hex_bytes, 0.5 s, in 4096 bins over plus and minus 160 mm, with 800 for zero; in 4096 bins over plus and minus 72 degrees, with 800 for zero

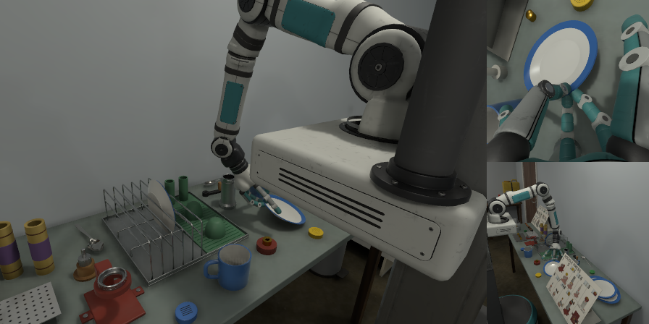R 100 483 869, 57 82 8, -81 58 -11, 0, tips 0 -6 145, 100 -32 139, 5 7 146, -6 7 146, -101 -33 140. Base. Camera 552, 2 37 93, 100 -6 0

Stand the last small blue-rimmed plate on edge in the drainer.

7D95FF4077987F77CDED68008008007818288417FC81381880A80E80D82780C81C800800800
